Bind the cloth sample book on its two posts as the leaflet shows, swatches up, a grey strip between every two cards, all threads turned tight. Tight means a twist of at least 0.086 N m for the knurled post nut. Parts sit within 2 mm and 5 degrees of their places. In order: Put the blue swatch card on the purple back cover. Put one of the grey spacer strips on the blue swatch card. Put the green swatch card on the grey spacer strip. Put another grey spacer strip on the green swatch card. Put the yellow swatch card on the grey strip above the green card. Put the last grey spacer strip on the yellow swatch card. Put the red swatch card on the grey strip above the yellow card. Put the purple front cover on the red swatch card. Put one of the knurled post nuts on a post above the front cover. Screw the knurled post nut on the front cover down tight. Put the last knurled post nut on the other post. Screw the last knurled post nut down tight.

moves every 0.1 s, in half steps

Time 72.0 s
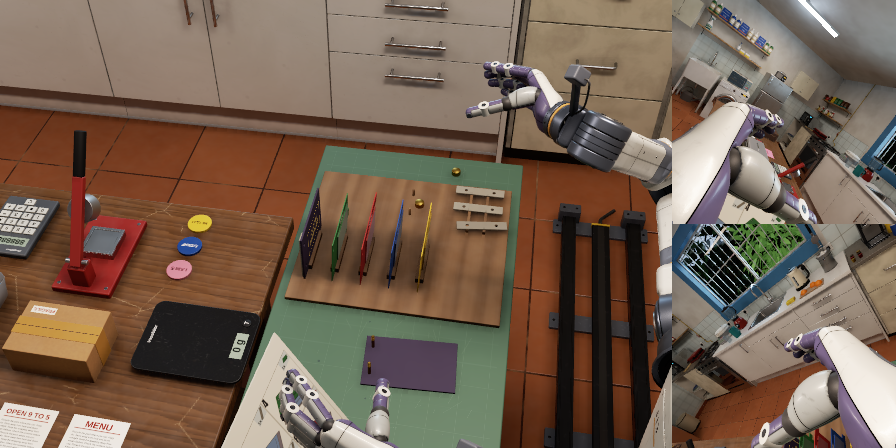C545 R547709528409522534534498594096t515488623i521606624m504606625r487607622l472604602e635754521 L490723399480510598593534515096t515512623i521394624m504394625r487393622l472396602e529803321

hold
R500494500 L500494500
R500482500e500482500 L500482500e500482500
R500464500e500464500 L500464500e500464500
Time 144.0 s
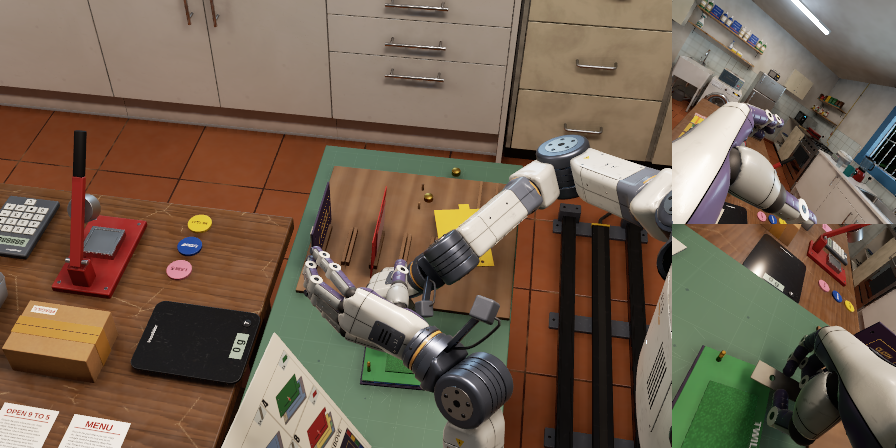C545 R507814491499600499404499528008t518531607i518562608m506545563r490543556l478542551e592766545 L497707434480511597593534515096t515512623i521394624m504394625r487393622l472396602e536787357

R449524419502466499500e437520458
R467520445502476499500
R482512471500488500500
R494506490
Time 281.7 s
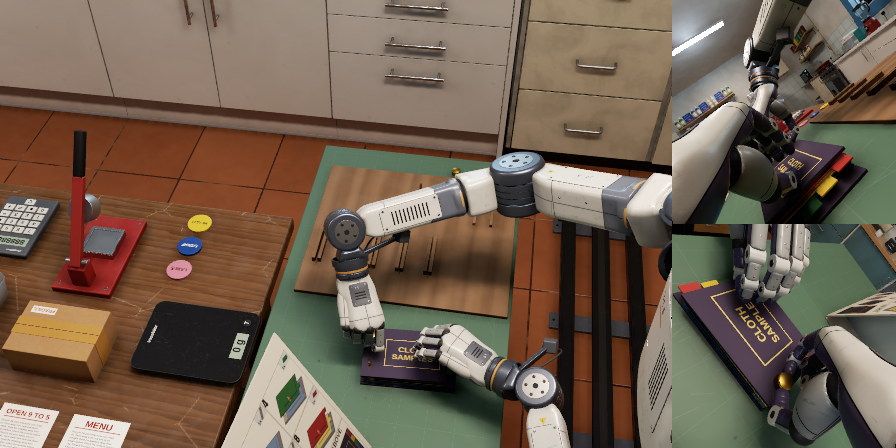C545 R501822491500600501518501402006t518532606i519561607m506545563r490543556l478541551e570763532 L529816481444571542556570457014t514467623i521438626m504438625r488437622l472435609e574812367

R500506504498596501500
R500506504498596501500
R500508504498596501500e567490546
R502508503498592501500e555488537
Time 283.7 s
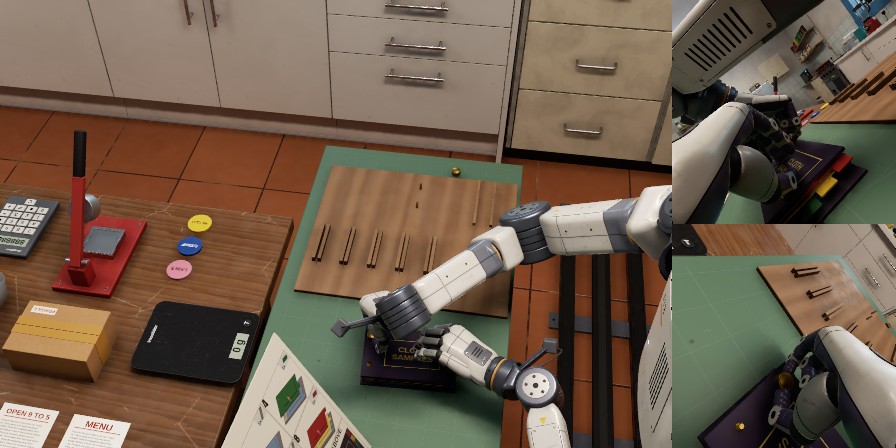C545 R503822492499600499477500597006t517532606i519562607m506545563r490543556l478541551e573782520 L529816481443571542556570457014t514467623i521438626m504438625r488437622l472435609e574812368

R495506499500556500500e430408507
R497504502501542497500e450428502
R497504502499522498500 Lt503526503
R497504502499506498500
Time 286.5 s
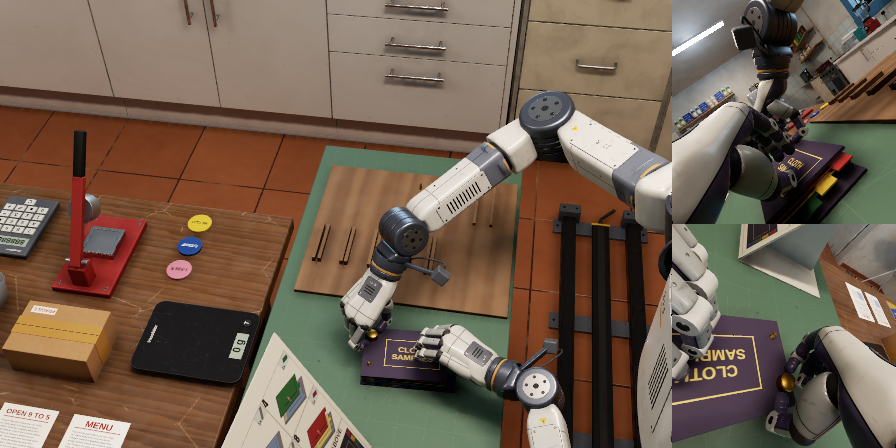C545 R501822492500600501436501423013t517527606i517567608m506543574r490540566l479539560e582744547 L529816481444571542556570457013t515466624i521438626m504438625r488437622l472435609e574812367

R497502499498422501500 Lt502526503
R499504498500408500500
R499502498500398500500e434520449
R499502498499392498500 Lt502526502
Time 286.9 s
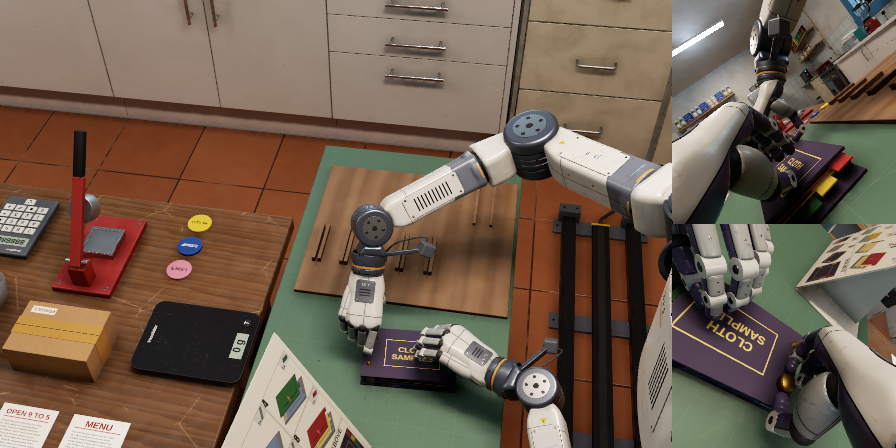C545 R502822491500600500491500400013t517527606i517567608m506543574r490540566l479539560e573750540 L529816481444571542556570457014t514466624i521438626m504438625r488437622l472435609e574812367

R497502499500388500500 Lt502526502
R499504498500388500500e417502417
R498502501502388499500
R499500503503390498500 Lt501527503
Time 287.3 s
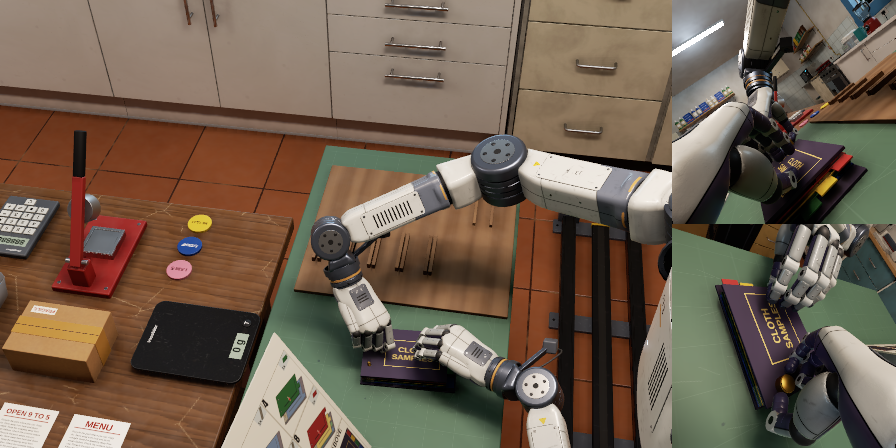C545 R502822491499600498565499424013t517527606i517567608m506543574r490540566l479539560e557751524 L529816481444571542556570457014t515466623i521438626m504438625r488437622l472435609e574812367

R499502503503408498500
R499502503503432501500e467488457
R498502504503460501500
hold
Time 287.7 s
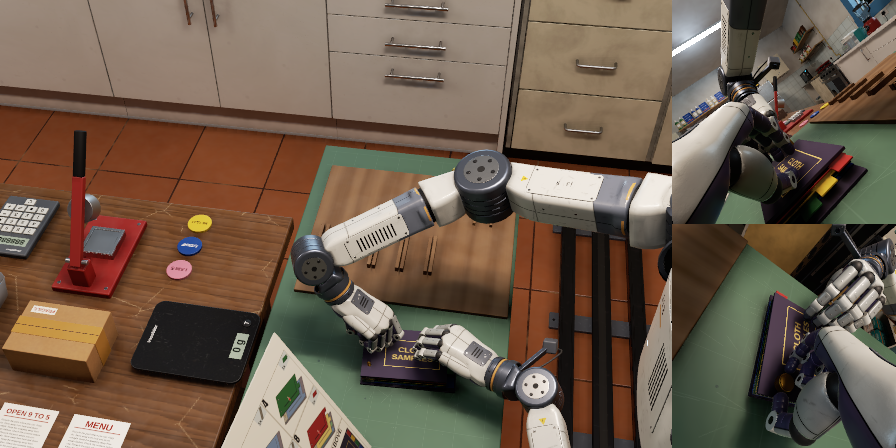C545 R502822491499600499594500465013t517527606i517567608m506543574r490540566l479539560e550749515 L529816481444571542556570457014t515467623i521438626m504438625r488437622l472435609e574812367

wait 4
R498504504
hold
R498504504 Lt501527503
hold
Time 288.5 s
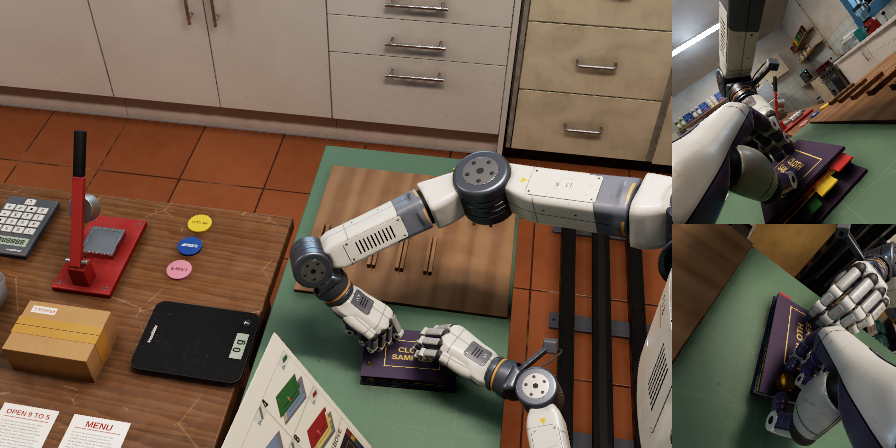C545 R502822491500600500594500466013t517527606i517567608m506543574r490540566l479539560e550749514 L529816481444571542556570457014t514467624i521438626m504438625r488437622l472435609e574812367

hold
Rt501504501i501495500
R497504502500502500500
R497504502500504500500t500504500i500495500
Ri501495500
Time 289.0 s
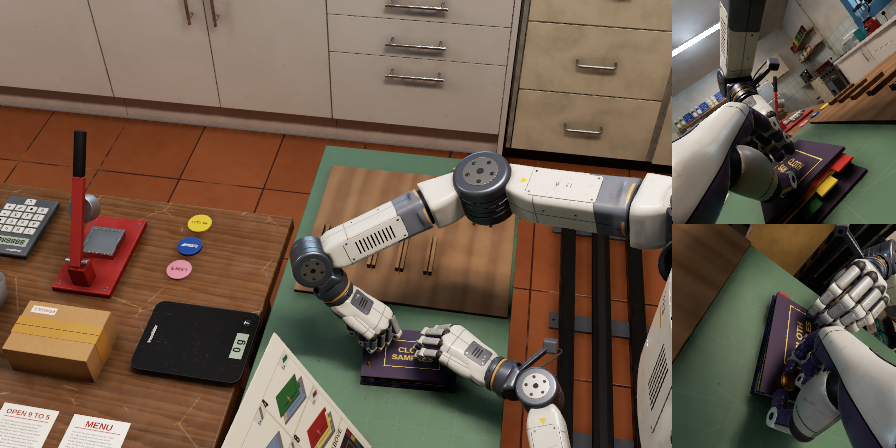C545 R502823491500600500594500465007t518531607i518563608m506543574r490540566l479539560e550749514 L529816481444571542556570457014t514467624i521438626m504438625r488437622l472435609e574812367

R498502501499502498500t499500500i500499500
R497504502499506498500t500500499i501497498m500500499r500500499l500500499
R497504502500528500500t501505497i501494496m500500497r500500497l500500497
R497504502500552500500t501507496i501491495
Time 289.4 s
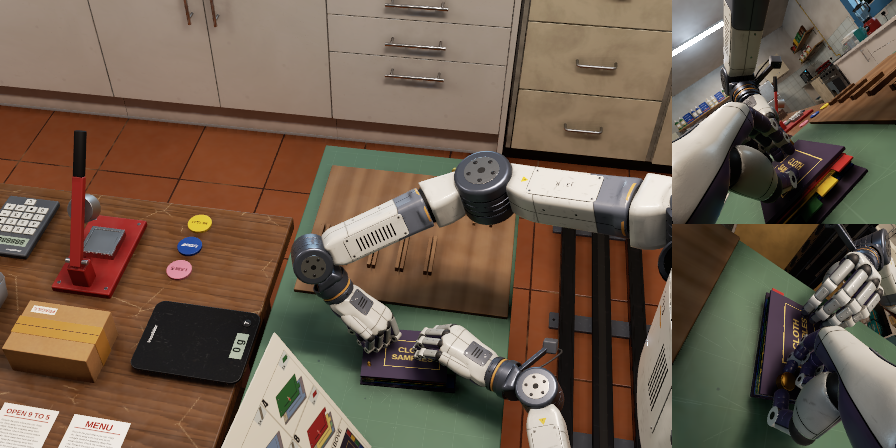C545 R502823491500600500588500453006t518531606i518562607m506543572r490540564l479539558e551750515 L529816481444571542556570457014t515467624i521438626m504438625r488437622l472435609e574812367

R495502503500580500500m500500497r500500497l501500497 Lt501528502
R495502503500600500500t501508497i501491497m500500497r500500497l501501498e552504571
R496502505498610501500m500500497l501501498
R496502505498612501500m500500497r500500497l500500498e578498586
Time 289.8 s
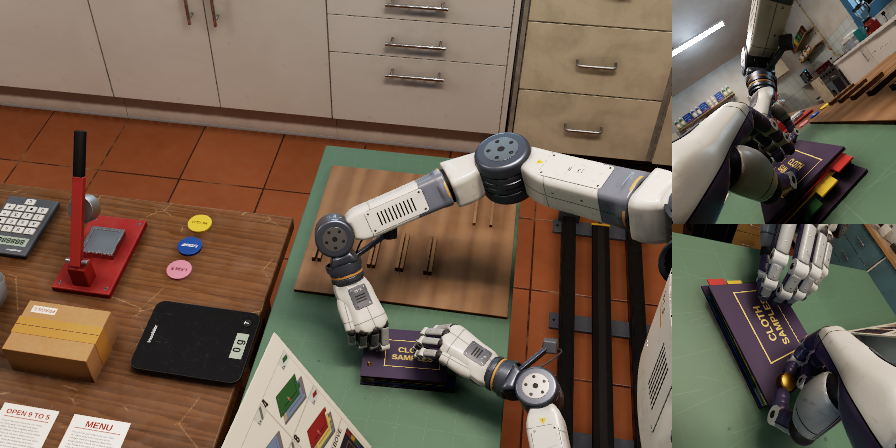C545 R501823491500600501536500407005t518532606i518561607m506543568r490540561l479540555e561751529 L529816481444571542556570457014t514467623i521438626m504438625r488437622l472435609e574812367

R496502505498610501500m500500497r500500497l500500498
R496504505498610501500e581482573
R497504507498608501500m500500497r500501497l500501498
R496504505498600501500e553458545
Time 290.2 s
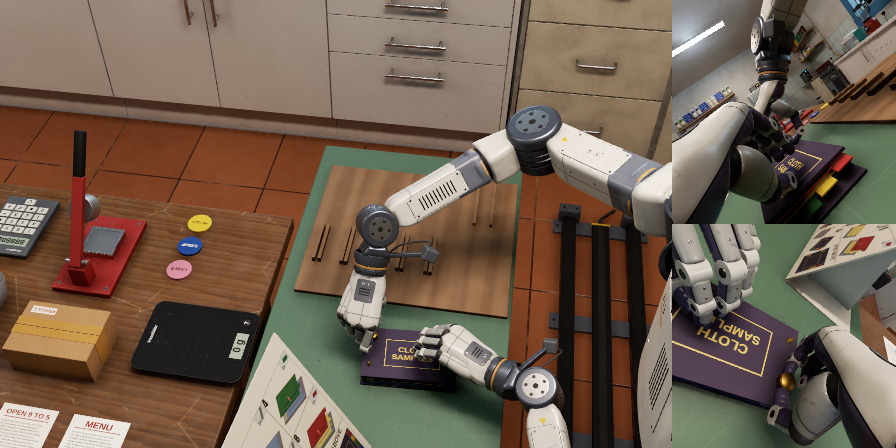C545 R501823492501600500462500407005t518532606i518561607m506543565r490541558l479540553e576748543 L529816481444571542556570457014t514467623i521438626m504438625r488437622l472435609e574812367

R498504504498584501500e529444529
R497504502498560501500m500501498r499501499l500501499e508436514
R497504502500546500500e491438501
R498504504502544499500
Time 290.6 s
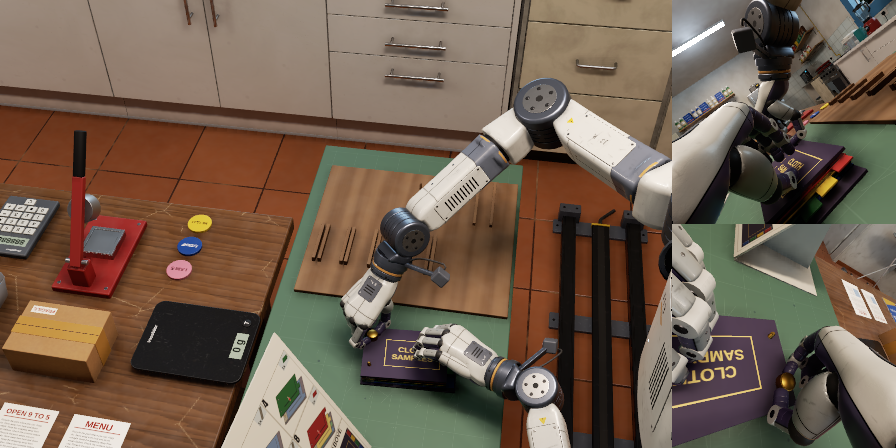C545 R501823492500600500429500429005t518532606i518561607m506544563r490542557l478541552e579736547 L529816481444571542556570457014t514467623i521438626m504438625r488437622l472435609e574812367

R498504504500542500500m500501500r500502499 Lt502527503
R498504504500542500500
R498504501499544498500
R497504502499546498500 Lt501526503
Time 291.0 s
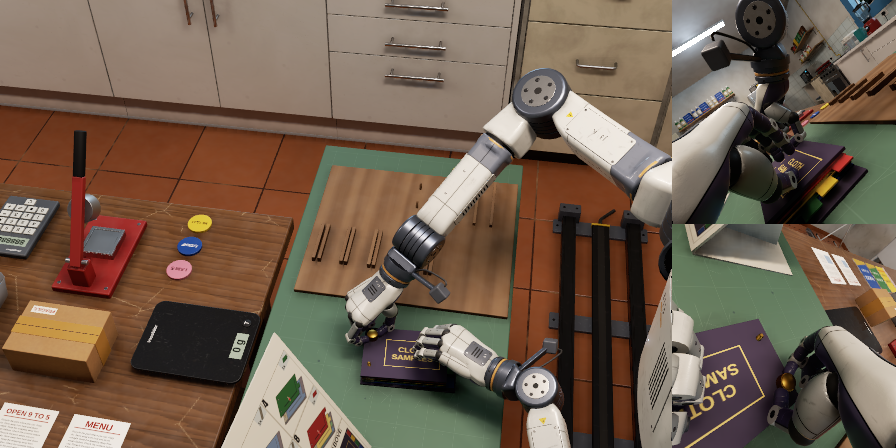C545 R502823492500600500410500457006t518532606i518561607m506545563r490543556l478542551e578731546 L529816481444571542556570457014t515467624i521438626m504438625r488437622l472435609e574812367

R498504504500548500500
R498504504500548500500
R498504504502564499500
R498504504502588499500e482540485
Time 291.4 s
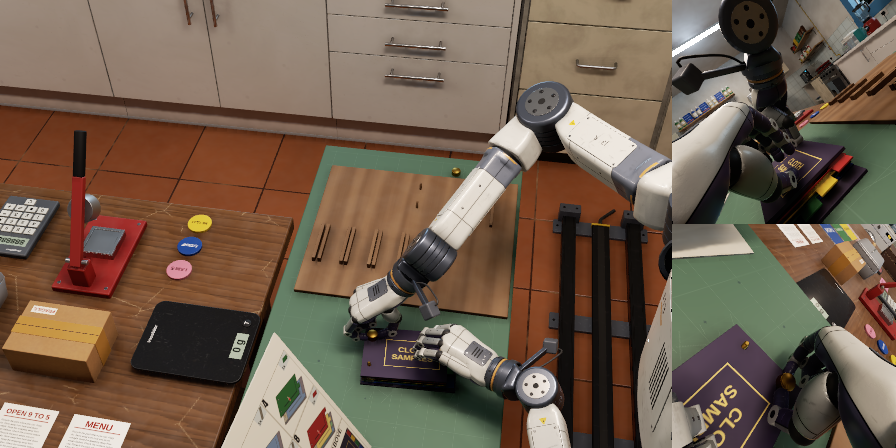C545 R502823492500600500400500496006t518532606i518561607m506545563r490543556l478542551e581739547 L529816481444571542556570457014t514467624i521438626m504438625r488437622l472435609e574812367

R498504504500608500500
R497504502500612500500e443538455
R497504502500614500500
R497504502502612499500e431534436 Lt501527503
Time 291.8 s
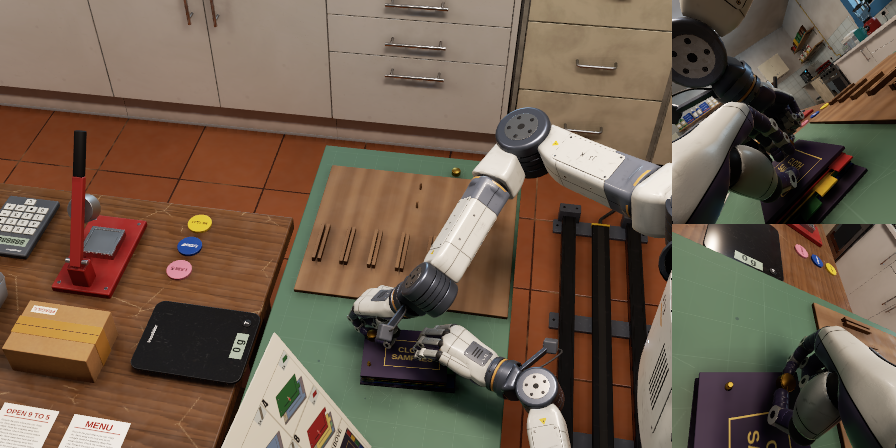C545 R502823492499600499427500568006t518532606i518560607m506545563r490543556l478542551e571747540 L529816481444571542556570457014t515466624i521438626m504438625r488437622l472435609e574812367

R498504501501612497500
R498504501501612497500e440534428 Lt501528502
R498504501501600497500
R498504501501576497500
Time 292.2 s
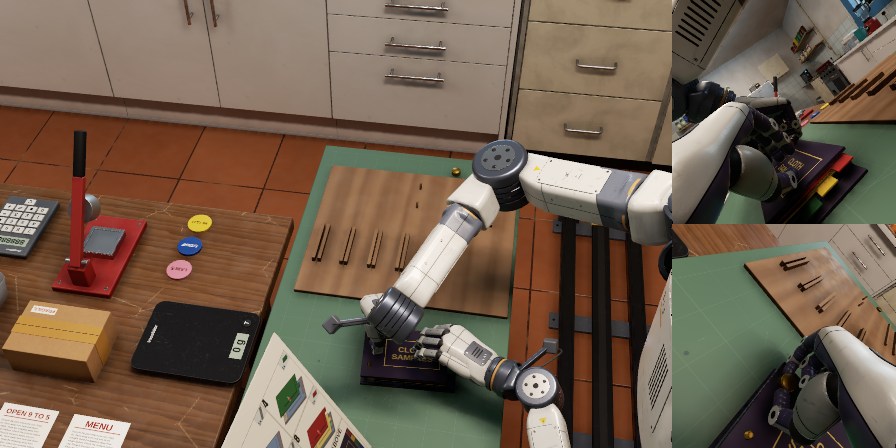C545 R502823492498600500491500600006t517532606i518560608m506545563r490543556l478542551e560754527 L529816481444571542556570457014t515467624i521438626m504438625r488437622l472435609e574812367

R498504501500546496500
R497504502498522497500
hold
hold
R498502504499498498500t501506497i501494497
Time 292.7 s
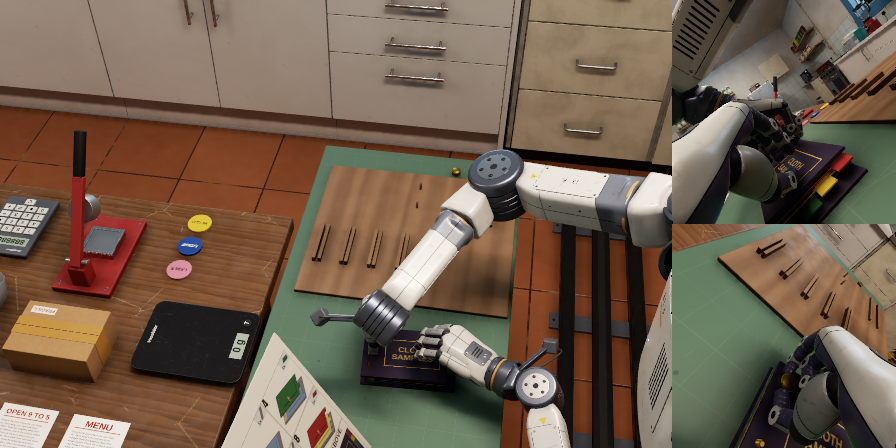C545 R502823492499600500505500600006t517532606i518560608m506545563r490543556l478542551e558756523 L529816481444571542556570457014t515467623i521438626m504438625r488437622l472435609e574812367

Rt500502499i500498499
R498500504499496498500t500499500i500501500
R497500502499492498500t500496501i500503500
R498502504499474498500t500494501i500504500
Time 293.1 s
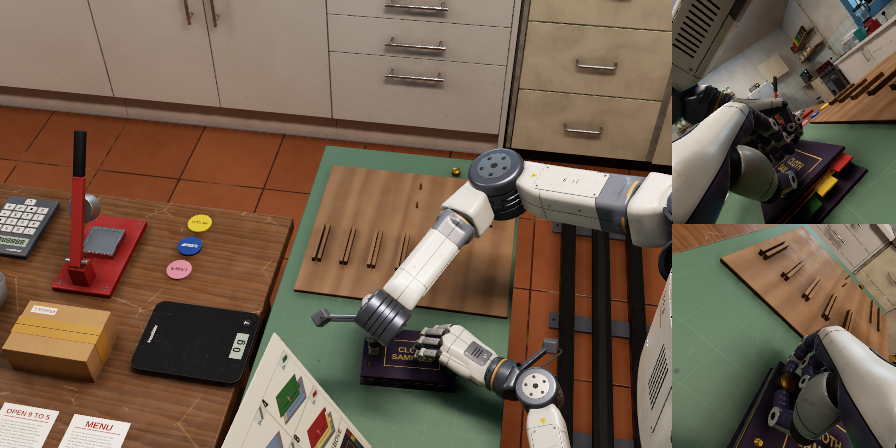C545 R502823492499600500502500600008t517530607i518562608m506545563r490543556l478542551e558756524 L529816481444571542556570457014t515467623i521438626m504438625r488437622l472435609e574812367

R498502504499448498500e516476530
R498502504499420498500t500499499i499503500m500500502r500499501l500499501 Lt501528503
R498502504499400498500t500500499m500499502r500499502
R498504504500390500500m500499504r500500503l500499503e555464565
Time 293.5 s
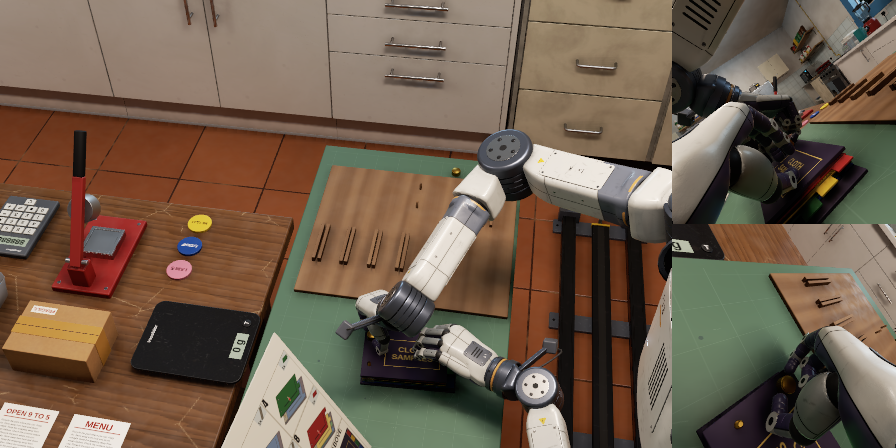C545 R502823492500600500453500588014t517527607i517566608m506545564r490542557l478541552e564751532 L529816481444571542556570457014t515467624i521438626m504438625r488437622l472435609e574812367

R498502504500388500500m500499505r500499504l501499504
R497502502500388500500m500500506l501499503
R497502502499388498500m500500505r500500502e560466550
R497502502499392498500m500500504r500500502l500500502
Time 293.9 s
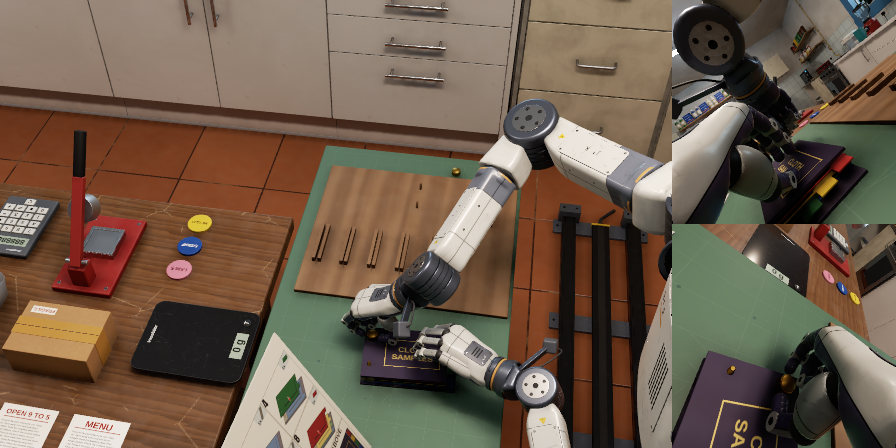C545 R502823492501600501404500528013t517527606i517567608m506544571r490542561l479540556e576743544 L529816481444571542556570457014t514467624i521438626m504438625r488437622l472435609e574812367

R497502502497398499500l500500502e532456525
R497502502497418502500m500500502r500500502
R495500503497440502500r500500502l500500502 Lt501528502
R497502502498454501500r500500502
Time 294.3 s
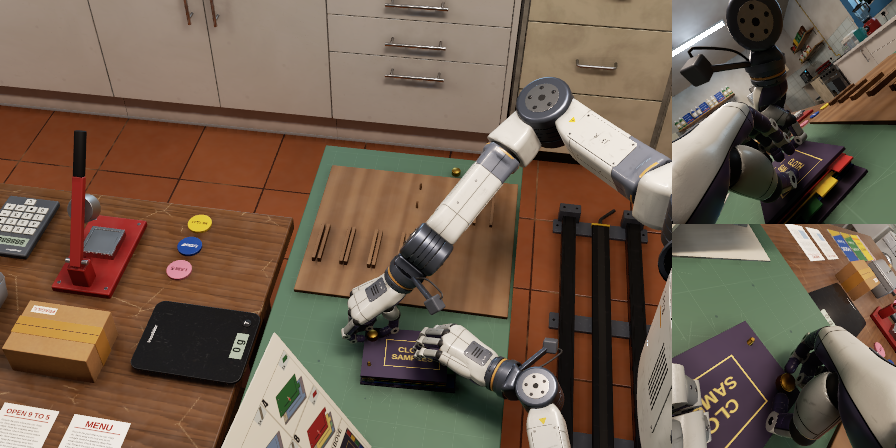C545 R502823492500600500405500469014t517527606i517567608m506544574r490542563l478540558e580736547 L529816481444571542556570457014t514467624i521438626m504438625r488437622l472435609e574812367

R496502500499458498500
R497502499499460498500r500499501
R497502502500460500500r500499501l501499501e488488491
R498502501500458500500e504522502
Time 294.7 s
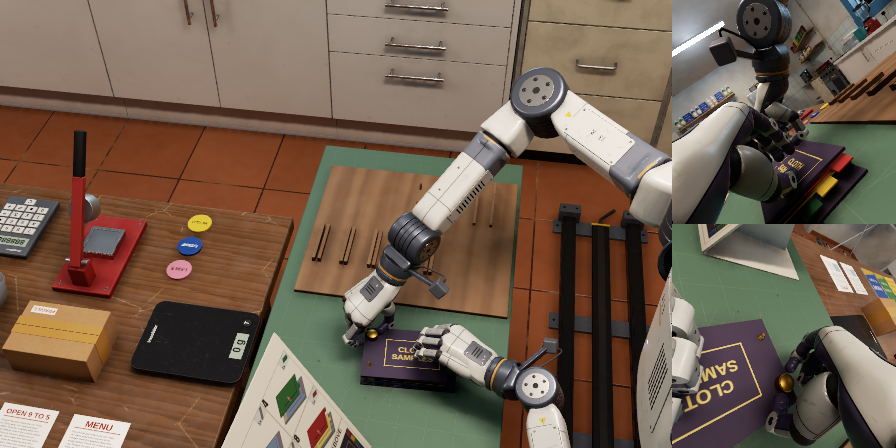C545 R501823492500600500418500443014t517527606i517569609m506544574r490541565l478539559e577730546 L529816481444571542556570457014t515467624i521438626m504438625r488437622l472435609e574812367

R500502500500458500500r500499501e517552509
R502502499499456498500i501497498
R502502499499454498500e513558502
R502504496499448498500i501495497
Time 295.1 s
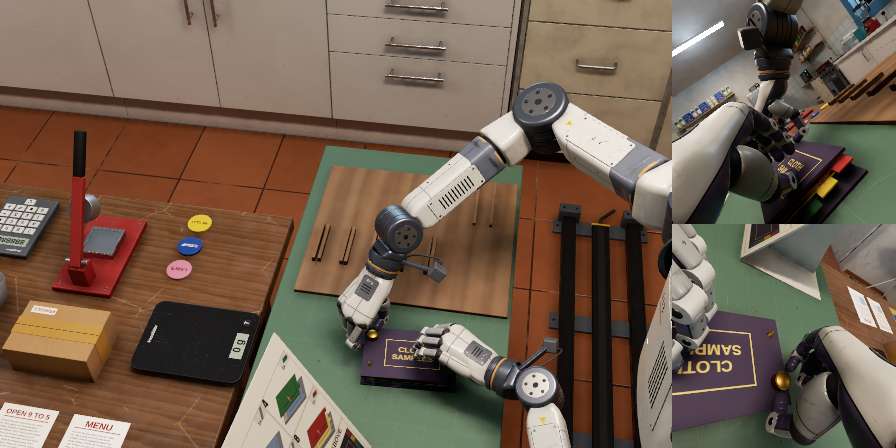C545 R500822493500600500438500421015t517526606i517570609m506544574r490540566l479539560e579740546 L529816481444571542556570457015t514468624i521438626m504438625r488437622l472435609e575812367

R505504497499430498500i501494497
R507504496499410498500
R509504495499396498500i501493497 L496524500t500526502
R510504494499388498500e426520435 L493524500
